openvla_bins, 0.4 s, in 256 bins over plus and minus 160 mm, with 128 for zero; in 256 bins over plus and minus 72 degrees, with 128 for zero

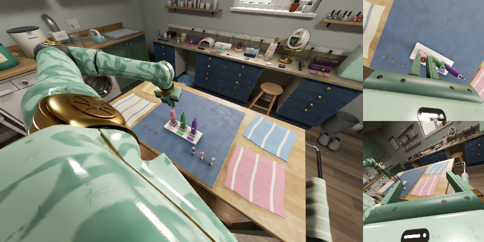R 421 348 166, 7 -72 69, 97 21 12, 110. L -50 -88 623, 11 38 92, 95 24 -21, 15. Base. Camera 602, 0 -66 -75

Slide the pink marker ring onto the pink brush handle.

128 128 128 128 128 128 255 128 140 142 128 128 128 0 128 128 128
